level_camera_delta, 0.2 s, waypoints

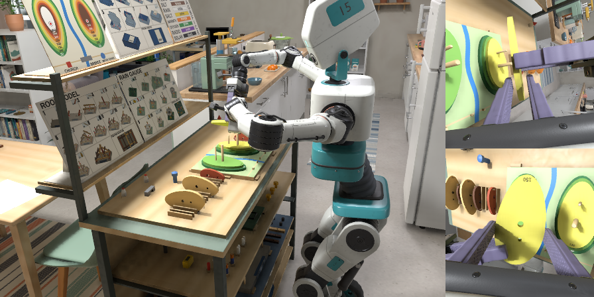R 21 516 1566, -17 87 -46, 37 49 79, 88. L 43 508 1523, 6 49 87, 18 -86 47, 26. Base. Camera 1574, -1 38 93, 100 4 0

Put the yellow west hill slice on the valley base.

R488507487520438523490 L486490438490500505500 B500500500
